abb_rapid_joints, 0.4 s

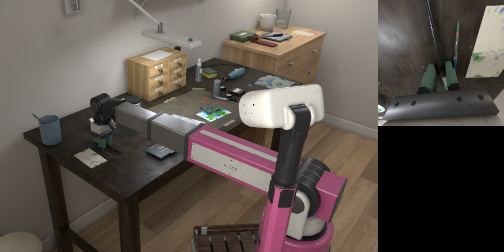R joints -51 92 147 147 0 -92 1, 466 647 765, 0 1 -100, -76 65 1, 22. Camera -904 453 1604, 87 -10 -49, -10 -99 3
MoveAbsJ [-50.7,92.0,146.5,146.5,0.4,-91.8,0.9], vmax, fine, tool0;
g_MoveTo 22.0;

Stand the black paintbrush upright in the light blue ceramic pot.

MoveAbsJ [-50.7,91.9,146.4,146.4,0.3,-91.7,1.4], vmax, fine, tool0;
g_MoveTo 0.0;
